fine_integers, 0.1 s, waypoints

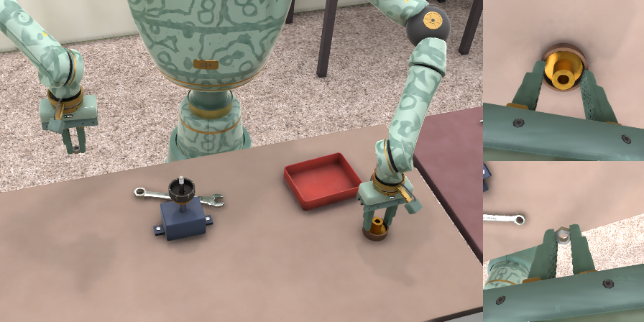R 414 -259 209, 0 0 -100, 21 -98 0, 16. L 435 415 38, 1 0 -100, 33 -94 0, 42. Base. Camera 1446 101 1192, -72 0 -70, -4 100 3
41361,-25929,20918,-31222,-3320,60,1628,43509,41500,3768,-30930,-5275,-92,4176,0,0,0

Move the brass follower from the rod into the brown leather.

41329,-25935,20842,-31219,-3320,59,28,43522,41448,4042,-30970,-5150,-122,4176,-112,53,1
